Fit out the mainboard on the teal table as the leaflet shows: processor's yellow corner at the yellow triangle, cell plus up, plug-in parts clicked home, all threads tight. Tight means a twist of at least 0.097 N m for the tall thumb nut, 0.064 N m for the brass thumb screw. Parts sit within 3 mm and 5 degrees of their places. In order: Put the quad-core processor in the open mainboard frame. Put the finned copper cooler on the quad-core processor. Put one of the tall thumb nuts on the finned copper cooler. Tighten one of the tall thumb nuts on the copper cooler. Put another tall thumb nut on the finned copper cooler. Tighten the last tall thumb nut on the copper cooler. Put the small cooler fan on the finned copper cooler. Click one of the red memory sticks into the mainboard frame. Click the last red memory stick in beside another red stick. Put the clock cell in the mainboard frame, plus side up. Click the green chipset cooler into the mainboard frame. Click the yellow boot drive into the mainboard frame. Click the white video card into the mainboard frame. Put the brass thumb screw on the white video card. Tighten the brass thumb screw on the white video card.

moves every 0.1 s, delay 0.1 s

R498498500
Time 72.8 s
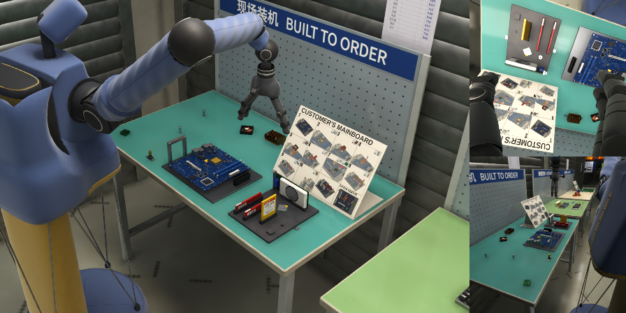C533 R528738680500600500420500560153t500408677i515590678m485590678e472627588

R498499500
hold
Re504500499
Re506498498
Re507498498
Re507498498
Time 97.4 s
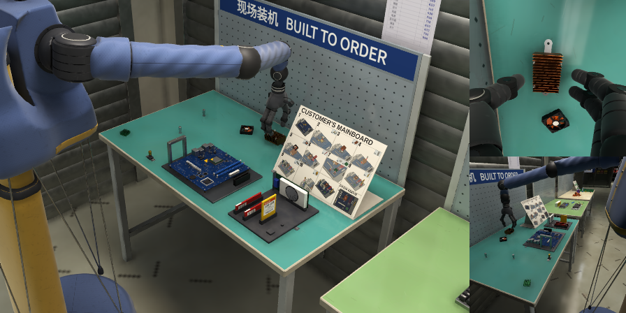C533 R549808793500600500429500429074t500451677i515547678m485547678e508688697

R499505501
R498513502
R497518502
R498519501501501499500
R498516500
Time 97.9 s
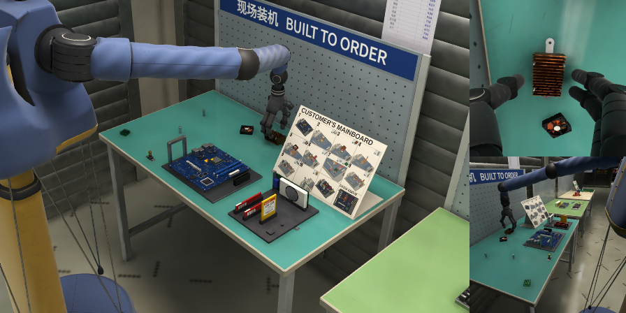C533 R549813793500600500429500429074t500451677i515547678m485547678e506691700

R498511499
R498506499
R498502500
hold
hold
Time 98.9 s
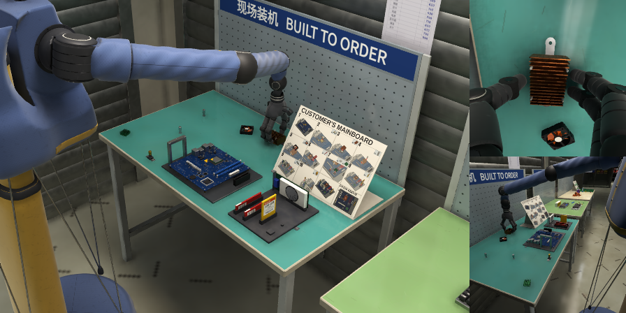C533 R549819794500600500430500429066t500455677i515544678m485544678e505695701

Rt500506500i500494500m500495500
Rt500506500i500494500m500495500
Rt500506500i500494500m500495500
Rt500501500i500499500m500495500
Rt500505499i500496499m500497500
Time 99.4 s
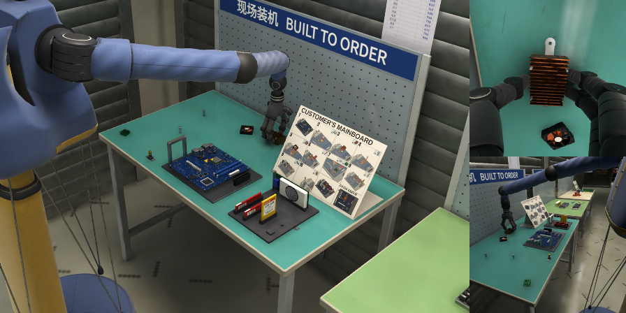C533 R549819793500600500429500429052t500462677i515537678m485537678e505695701

Rt500514496i500490497m500491498
Rt500522493i500484495m500485496
R497497499t500523493i500482496m500483496
R494490497500497500500t500523493i500482496m500483496
R490482493500494500500
R480480485500488500500
R470482476500481500500
R462483470500476500500
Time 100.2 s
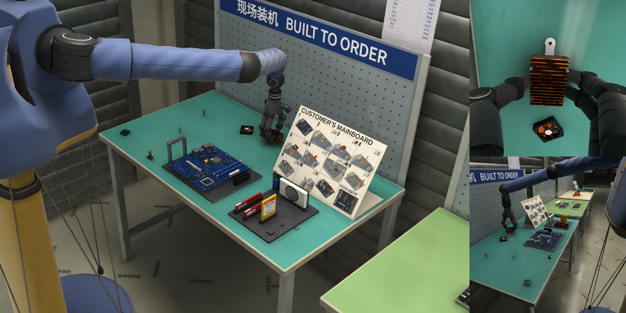C533 R545814790501600500436500423050t500464676i515536678m485536678e508691694

R457484467500473501500
R454486465500471501500
R453486464500469501500e509488464
R453487464499469501500e507488467
R452488464499469501500e506488469
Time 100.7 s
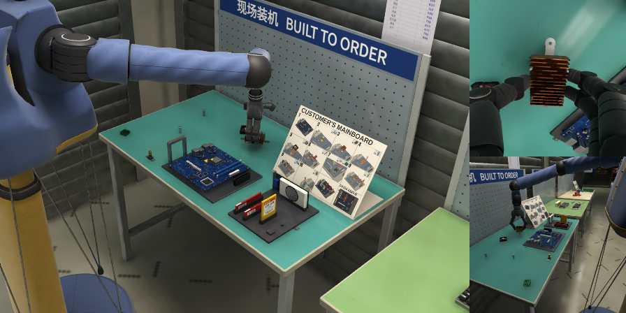C533 R523807773501600501482501402050t500464676i515536678m485536678e516684671

R452490463499469501500
R454489464499470501500
R454491463499470501500
R456494466499472501500
R461497471499475501500e501497481
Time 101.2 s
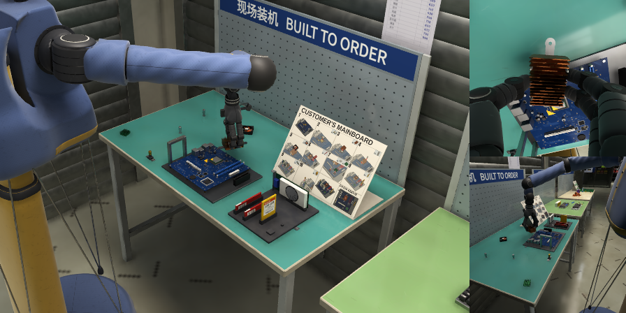C533 R499803753501600501537500407050t500464676i515536678m485536678e518679654

R468500476499480501500e500499488
R477503483500485501500e499501492
R485506489500491501500
R492503494500496501500
hold
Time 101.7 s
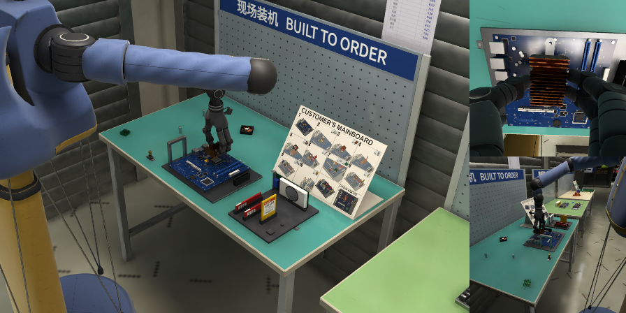C533 R484804742500600501566500425050t500464676i515536678m485536678e518679648

hold
R499498500499500500500
R498501501
R498503501499500499500
R498504501498500498500
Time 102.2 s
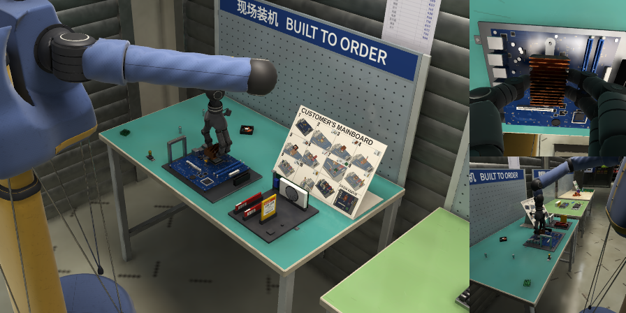C533 R483805742500600500567500425050t500464676i515536678m485536678e518679648

R498503501
R498503501
R498502500
R499502500
R499503500
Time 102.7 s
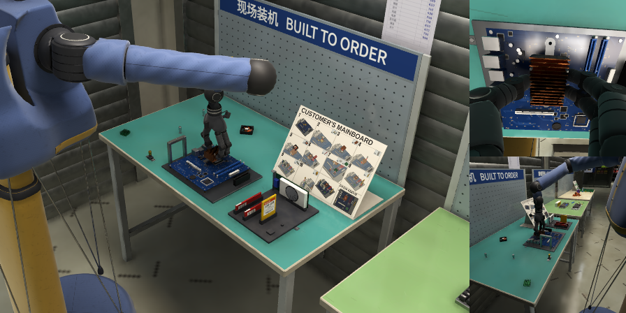C533 R483808742501600498567498425050t500464676i515536678m485536678e518681651

R499503500
R498503500
R498503500
R498503499
R498503499
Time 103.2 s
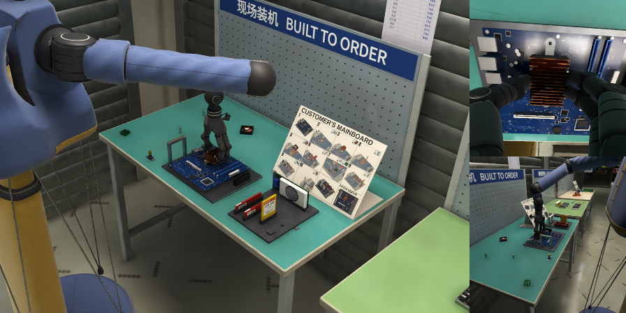C533 R483811742501600498567498425050t500464676i515536678m485536678e517682652

R499503500
R499497500
hold
hold
R498498500
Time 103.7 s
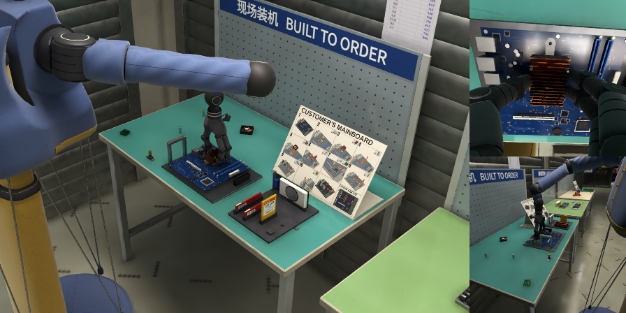C533 R483812742501600498567498425050t500464676i515536678m485536678e517683652

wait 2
R499499500t500516496i500486497m500487497
Rt500506499i500495499m500495499
Rt500499500i500501500m500501500
Rt500498500i500502500m500502500
Rt500497500i500503500m500503500
